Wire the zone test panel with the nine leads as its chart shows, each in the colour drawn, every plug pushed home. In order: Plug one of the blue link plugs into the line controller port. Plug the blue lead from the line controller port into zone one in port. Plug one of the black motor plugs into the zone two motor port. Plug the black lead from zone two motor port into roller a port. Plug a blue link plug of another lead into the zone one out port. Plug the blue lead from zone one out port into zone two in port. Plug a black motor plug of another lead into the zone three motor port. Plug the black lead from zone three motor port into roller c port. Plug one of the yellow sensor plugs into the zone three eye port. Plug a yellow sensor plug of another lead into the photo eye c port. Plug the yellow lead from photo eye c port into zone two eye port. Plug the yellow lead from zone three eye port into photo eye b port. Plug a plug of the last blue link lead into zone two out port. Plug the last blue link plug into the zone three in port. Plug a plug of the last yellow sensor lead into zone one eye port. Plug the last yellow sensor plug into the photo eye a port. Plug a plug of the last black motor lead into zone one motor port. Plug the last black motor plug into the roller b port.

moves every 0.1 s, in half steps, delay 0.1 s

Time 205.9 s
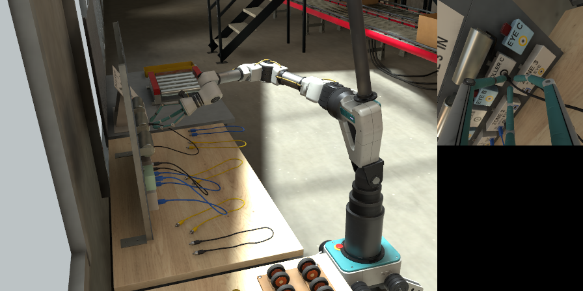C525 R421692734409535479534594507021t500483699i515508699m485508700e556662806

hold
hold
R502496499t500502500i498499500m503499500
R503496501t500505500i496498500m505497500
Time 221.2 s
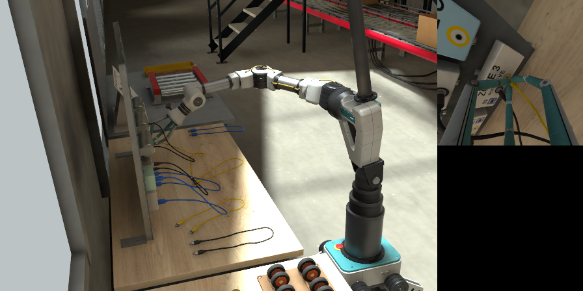C525 R411719746424562481560579515005t500496696i510506699m490503699e547666798

R494498496
Rt500505499i482493493m518493493
Rm516493493
Rt500493504i501502502m500502502
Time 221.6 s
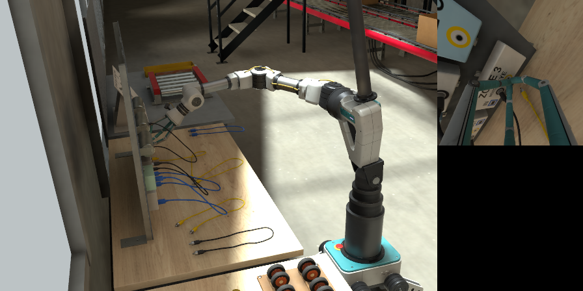C525 R410719746424562481560579515000t500498696i506502698m494502698e547666797

Rt500497504i498500502m503500502
Rm504500501
Rt500504501i495498500m506497500
Rt500506500i494497499m507496499
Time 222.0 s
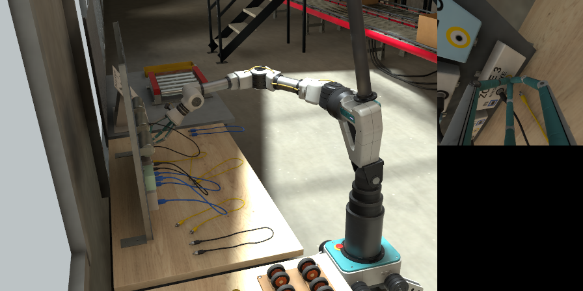C525 R410719746424562481560579515000t500494700i506503701m494503701e547666797

Rt500507500i493496499
Rt500506498i492496497m509495496
Rt500513494i484491493m517490492
Rt500518492i478487489m524486488
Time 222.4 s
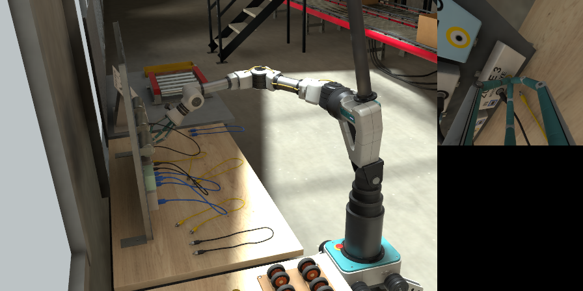C525 R410719746424562481560579515000t500496701i505504701m495503702e547666797

Rt500519492i477486488m524485488
Rm524485488
hold
hold
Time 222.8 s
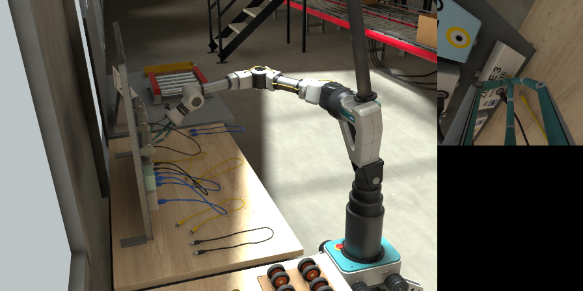C525 R410719746424562481560579515000t500497700i504504701m496503701e547666797

hold
hold
hold
hold
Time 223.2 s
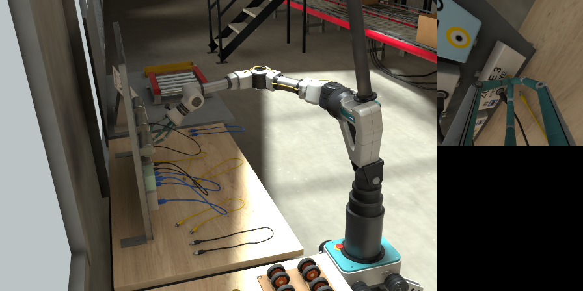C525 R410719746424562481560579515000t500497700i504504701m496503701e547666797

hold
hold
hold
hold
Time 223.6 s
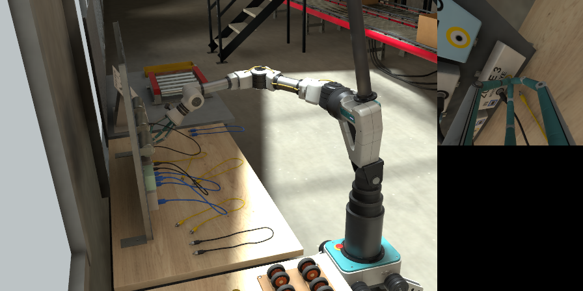C525 R410719746424562481560579515000t500497700i504504701m496503701e547666797

hold
hold
hold
hold
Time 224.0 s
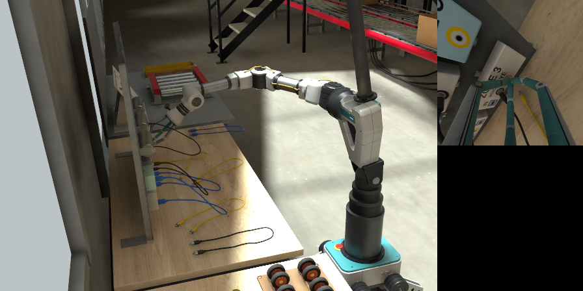C525 R410719746424562481560579515000t500497700i504504701m496503701e547666797

hold
hold
hold
hold
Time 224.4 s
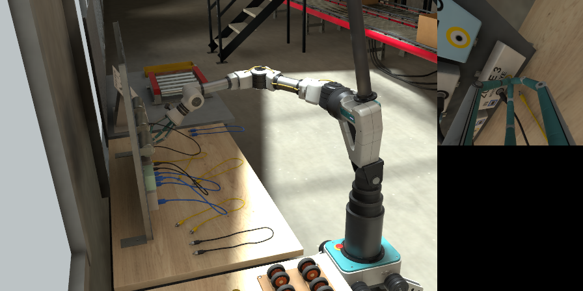C525 R410719746424562481560579515000t500497700i504504701m496503701e547666797

hold
hold
hold
hold
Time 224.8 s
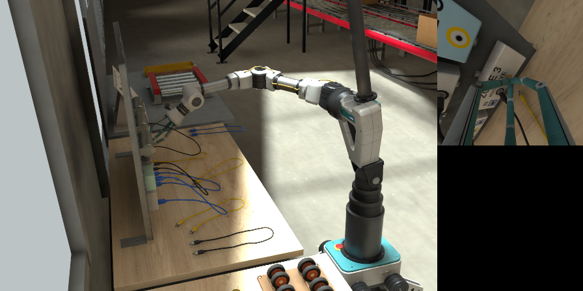C525 R410719746424562481560579515000t500497700i504504701m496503701e547666797

hold
hold
hold
hold
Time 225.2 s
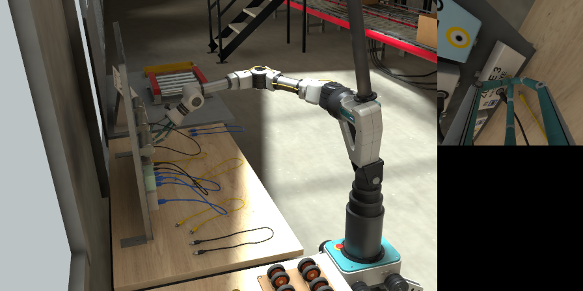C525 R410719746424562481560579515000t500497700i504504701m496503701e547666797

hold
hold
hold
hold
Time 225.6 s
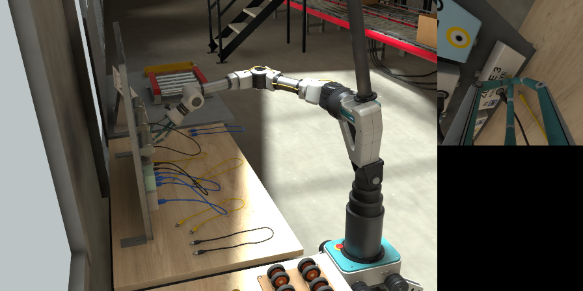C525 R410719746424562481560579515000t500497700i504504701m496503701e547666797

hold
hold
hold
hold
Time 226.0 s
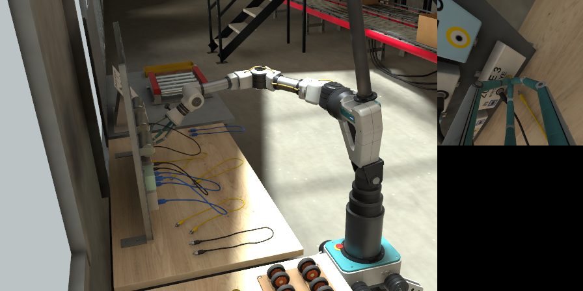C525 R410719746424562481560579515000t500497700i504504701m496503701e547666797

hold
hold
hold
hold
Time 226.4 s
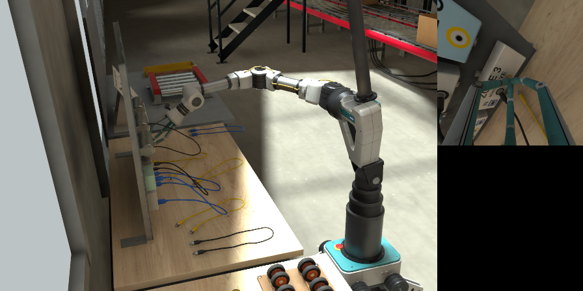C525 R410719746424562481560579515000t500497700i504504701m496503701e547666797

hold
hold
hold
hold
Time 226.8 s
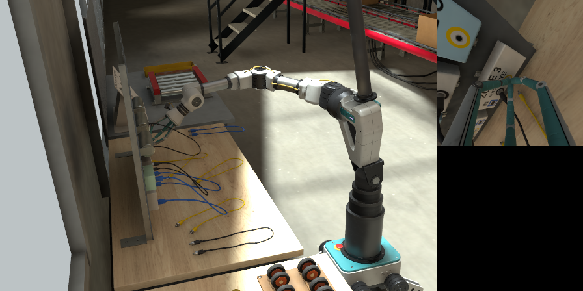C525 R410719746424562481560579515000t500497700i504504701m496503701e547666797

hold
hold
hold
hold
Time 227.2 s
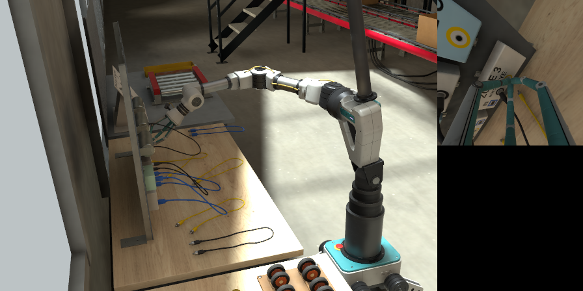C525 R410719746424562481560579515000t500497700i504504701m496503701e547666797

hold
hold
hold
hold
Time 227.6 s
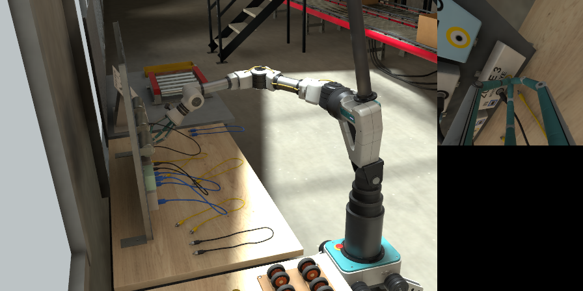C525 R410719746424562481560579515000t500497700i504504701m496503701e547666797

hold
hold
hold
hold
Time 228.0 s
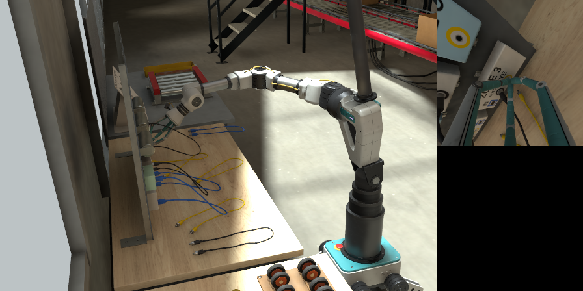C525 R410719746424562481560579515000t500497700i504504701m496503701e547666797

hold
hold
hold
hold
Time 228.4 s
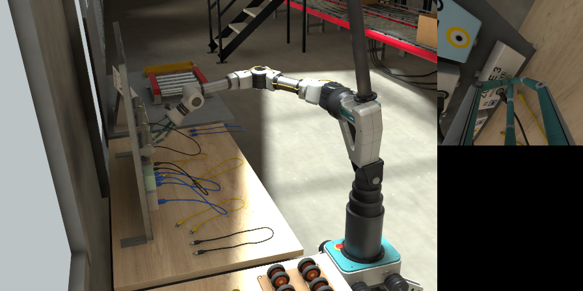C525 R410719746424562481560579515000t500497700i504504701m496503701e547666797

hold
hold
hold
hold
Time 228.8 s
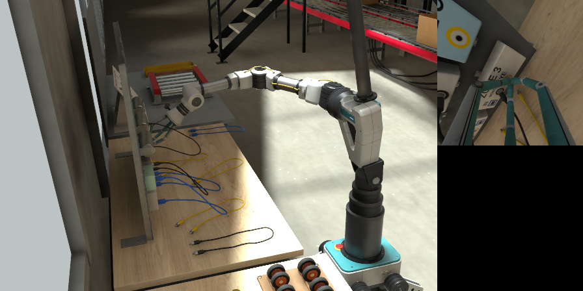C525 R410719746424562481560579515000t500497700i504504701m496503701e547666797

hold
hold
hold
hold
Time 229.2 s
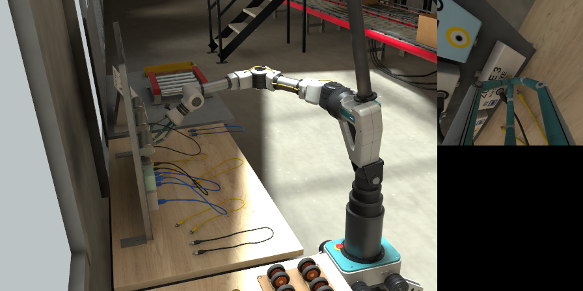C525 R410719746424562481560579515000t500497700i504504701m496503701e547666797

hold
hold
hold
hold
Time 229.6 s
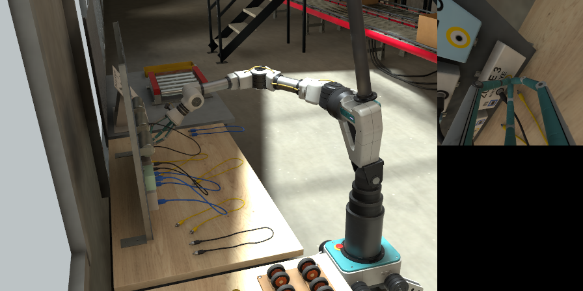C525 R410719746424562481560579515000t500497700i504504701m496503701e547666797

hold
hold
hold
hold
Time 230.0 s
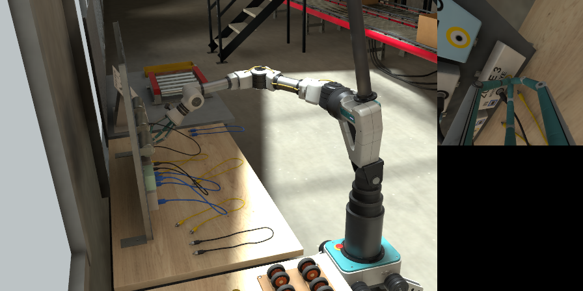C525 R410719746424562481560579515000t500497700i504504701m496503701e547666797

hold
hold
hold
hold
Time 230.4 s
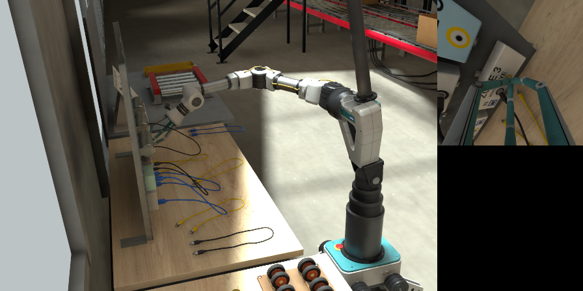C525 R410719746424562481560579515000t500497700i504504701m496503701e547666797

hold
hold
hold
hold
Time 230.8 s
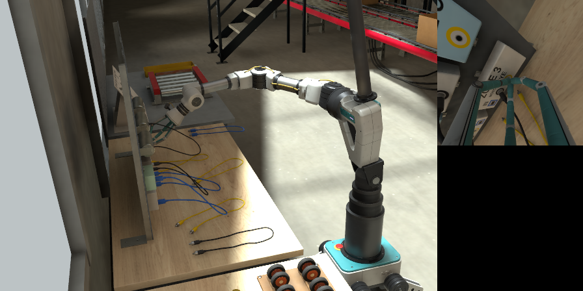C525 R410719746424562481560579515000t500497700i504504701m496503701e547666797

hold
hold
hold
hold
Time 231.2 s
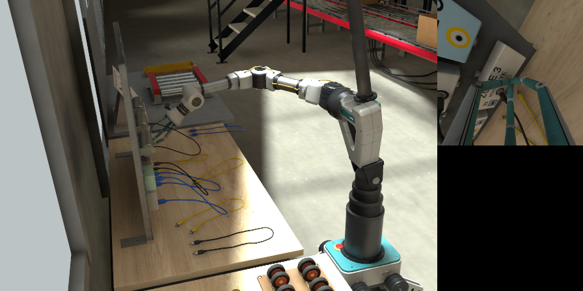C525 R410719746424562481560579515000t500497700i504504701m496503701e547666797

hold
hold
hold
hold
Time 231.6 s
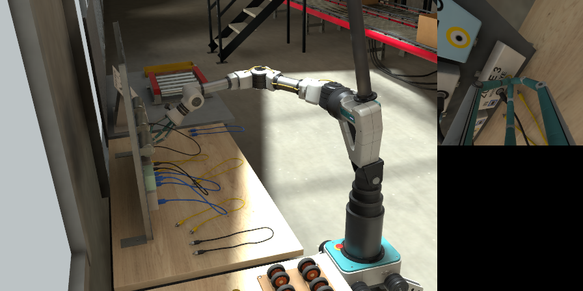C525 R410719746424562481560579515000t500497700i504504701m496503701e547666797

hold
hold
hold
hold
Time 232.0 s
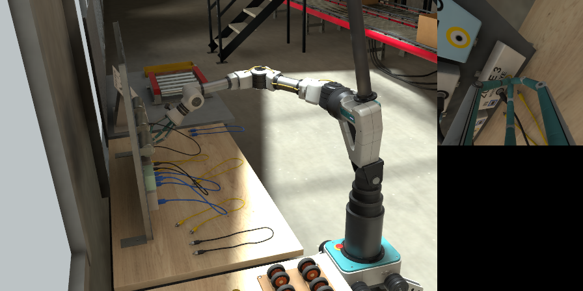C525 R410719746424562481560579515000t500497700i504504701m496503701e547666797

hold
hold
hold
hold
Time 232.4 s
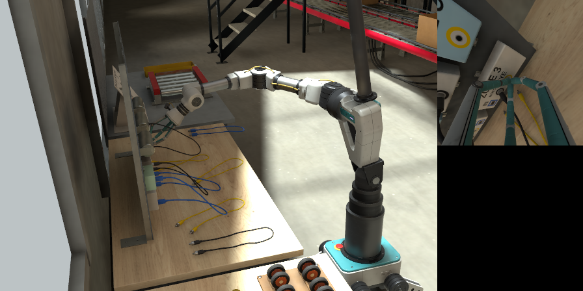C525 R410719746424562481560579515000t500497700i504504701m496503701e547666797

hold
hold
hold
hold
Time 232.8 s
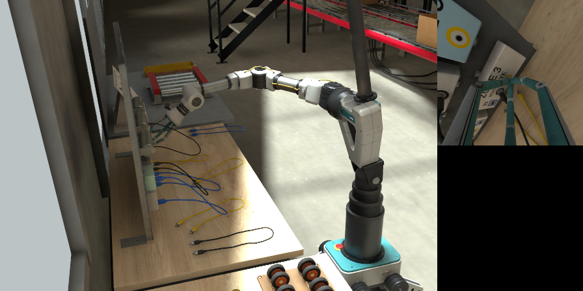C525 R410719746424562481560579515000t500497700i504504701m496503701e547666797

hold
hold
hold
hold
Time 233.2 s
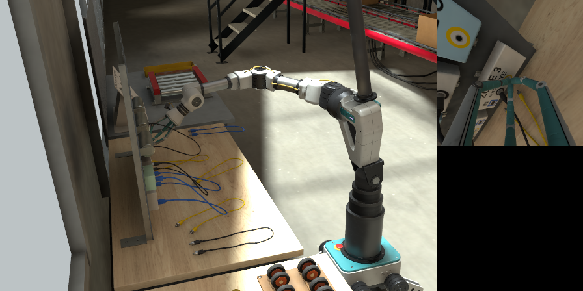C525 R410719746424562481560579515000t500497700i504504701m496503701e547666797

hold
hold
hold
hold
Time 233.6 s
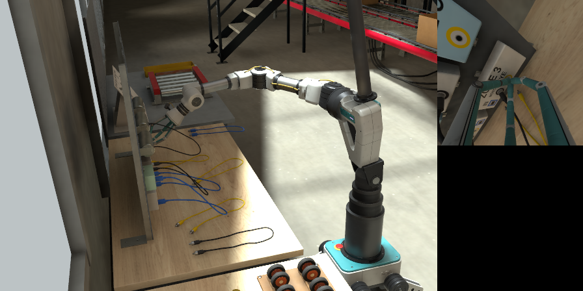C525 R410719746424562481560579515000t500497700i504504701m496503701e547666797

hold
hold
hold
hold
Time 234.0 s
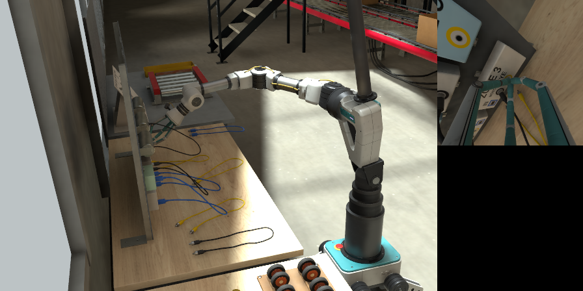C525 R410719746424562481560579515000t500497700i504504701m496503701e547666797

hold
hold
hold
hold
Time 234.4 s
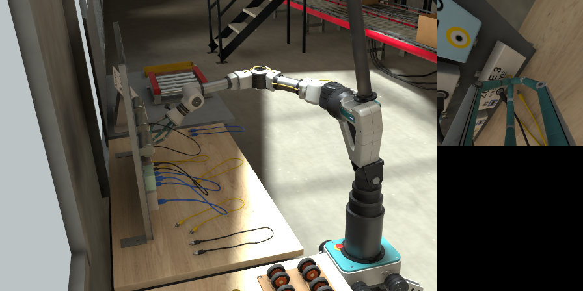C525 R410719746424562481560579515000t500497700i504504701m496503701e547666797

hold
hold
hold
hold
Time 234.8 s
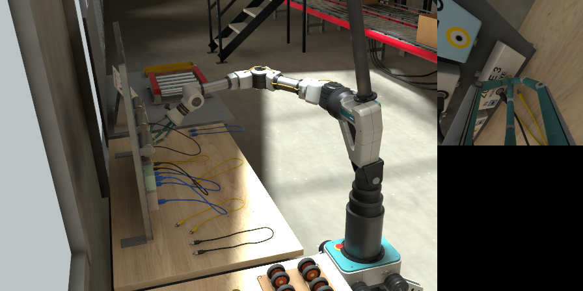C525 R410719746424562481560579515000t500497700i504504701m496503701e547666797

hold
hold
hold
hold
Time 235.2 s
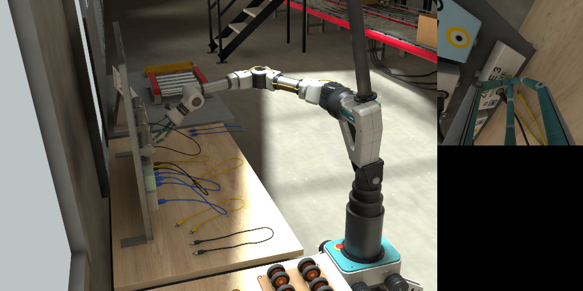C525 R410719746424562481560579515000t500497700i504504701m496503701e547666797

hold
hold
hold
hold
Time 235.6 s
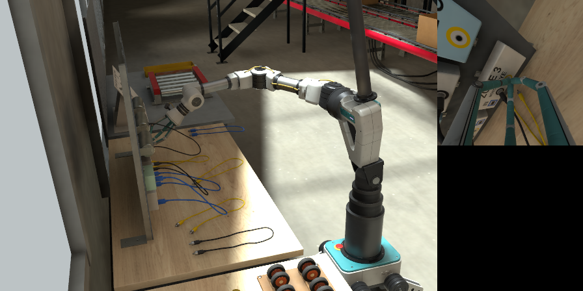C525 R410719746424562481560579515000t500497700i504504701m496503701e547666797

hold
hold
hold
hold
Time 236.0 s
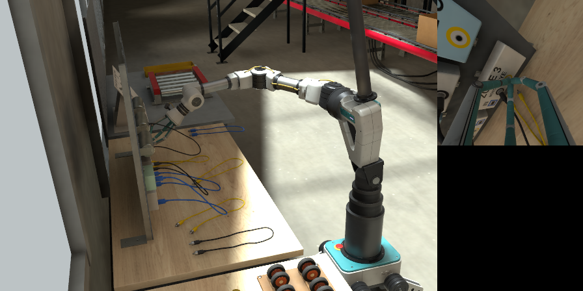C525 R410719746424562481560579515000t500497700i504504701m496503701e547666797

hold
hold
hold
hold
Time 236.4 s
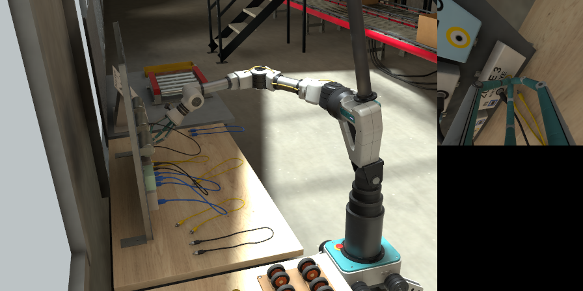C525 R410719746424562481560579515000t500497700i504504701m496503701e547666797

hold
hold
hold
hold
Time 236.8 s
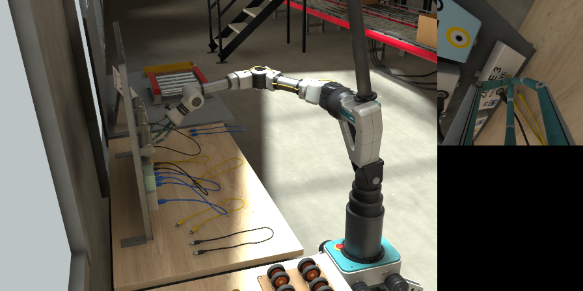C525 R410719746424562481560579515000t500497700i504504701m496503701e547666797

hold
hold
hold
hold
